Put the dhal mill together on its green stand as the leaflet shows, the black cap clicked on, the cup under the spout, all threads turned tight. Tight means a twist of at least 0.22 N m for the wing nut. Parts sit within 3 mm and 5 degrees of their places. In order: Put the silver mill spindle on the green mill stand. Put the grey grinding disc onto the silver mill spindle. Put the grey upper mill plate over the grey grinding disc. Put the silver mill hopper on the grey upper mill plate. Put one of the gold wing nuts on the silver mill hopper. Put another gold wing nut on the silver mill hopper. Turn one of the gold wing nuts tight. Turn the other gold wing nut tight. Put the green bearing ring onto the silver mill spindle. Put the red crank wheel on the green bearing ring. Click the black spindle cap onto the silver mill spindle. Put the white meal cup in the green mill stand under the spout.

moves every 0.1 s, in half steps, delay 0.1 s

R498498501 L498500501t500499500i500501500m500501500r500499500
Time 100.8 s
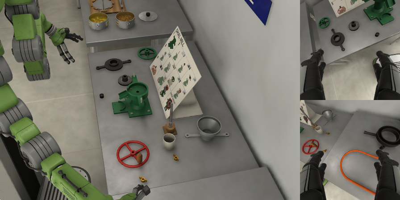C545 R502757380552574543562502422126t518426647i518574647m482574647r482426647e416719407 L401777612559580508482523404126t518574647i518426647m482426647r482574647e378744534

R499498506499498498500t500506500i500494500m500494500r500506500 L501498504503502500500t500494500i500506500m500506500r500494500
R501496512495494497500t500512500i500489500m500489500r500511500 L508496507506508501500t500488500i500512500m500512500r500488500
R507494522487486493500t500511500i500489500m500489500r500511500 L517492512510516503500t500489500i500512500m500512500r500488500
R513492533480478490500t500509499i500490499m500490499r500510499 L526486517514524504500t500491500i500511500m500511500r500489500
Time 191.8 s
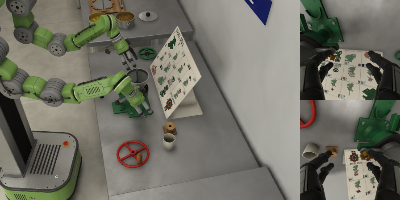C545 R494785524537586535463479590089t519448647i518553647m482553647r482448647e398756511 L478786597548586484496521598089t518553647i518447646m482447647r482553647e381769614

R510502523 L518502516
R516502518 L523500507
R520500510 L524500499
R520500502 L523498494
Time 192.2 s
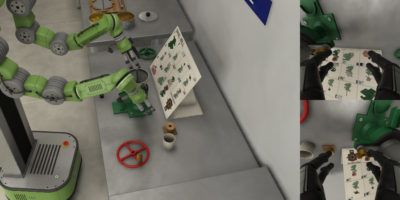C545 R497786527536586535462479590090t519448647i518553647m482553647r482448647e400755512 L483786599548586484496521598090t518553647i518447646m482447647r482553647e384768614

R520498500 L522498493
R520498497 L521496491
R522496495 L522496485
R521496488 L515494478
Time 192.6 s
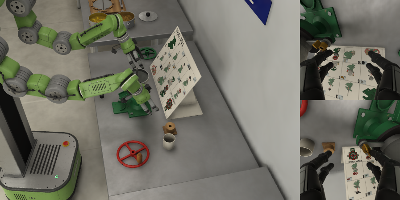C545 R502786527536586535462479590092t519448647i518556646m482553647r482448647e404752512 L488786597548586484497521598087t518553647i518450647m482447647r482553647e388766614

R519494482i500496500 L508494471i500496500
R513494474 L496494470
R505494471i500495500 L486494473i500494500
R492494471i500494501 L475494479
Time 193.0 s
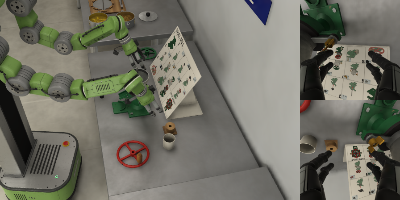C545 R505785523537586535463479590092t519448647i518556646m482553647r482448647e407749510 L488785593548586484496521598087t518553647i518449647m482447647r482553647e389765612

R482494474 L472494487i500494500
R474496480i500494501 L471498495i500495499
R471498489i500495500 L473500501
R470498498 L475502504
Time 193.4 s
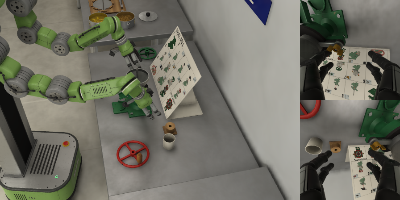C545 R501785519537586535463479591088t519448647i518552647m482553647r482448647e404751508 L483785591548586484496521598093t518553647i518444647m482447647r482553647e385767611

R472498504 L479502506
R475502507 L480504510i500501500
R477502510i500501500 L480506513i500503500
R478502515i500503500 L481504518i500505500
